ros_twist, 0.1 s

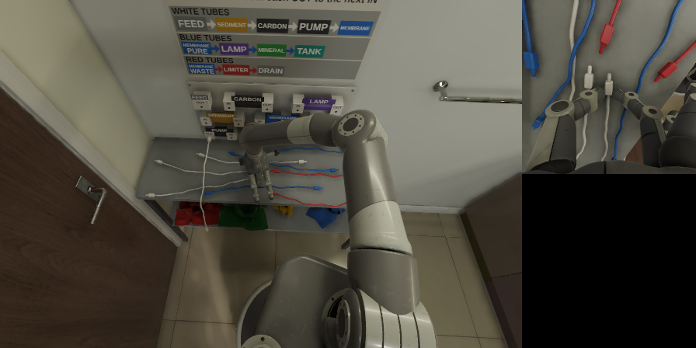R 518 407 803, 3 -3 -100, -81 -59 0, 11, tips 0 -19 175, 30 124 157, 0 15 178, -30 121 161. Base. Head 22 60. Camera 2 181 1781, 47 19 -86, 37 -93 0

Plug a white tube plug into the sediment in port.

twist: {linear: {x: 0.010, y: 0.003, z: 0.008}, angular: {x: -0.43, y: 0.01, z: 0.24}}
gripper: {position: 0.000}
thumb: {thumb_x: 0.000, thumb_y: 0.000, thumb_z: 0.000}
index: {index_x: 0.000, index_y: -0.012, index_z: 0.013}
middle: {middle_x: 0.000, middle_y: 0.000, middle_z: 0.000}
ring: {ring_x: 0.000, ring_y: -0.033, ring_z: 0.032}
cmd_vel: {linear: {x: 0.000, y: 0.000}, angular: {z: 0.00}}
head: {pan: 0.00, tilt: 0.00}
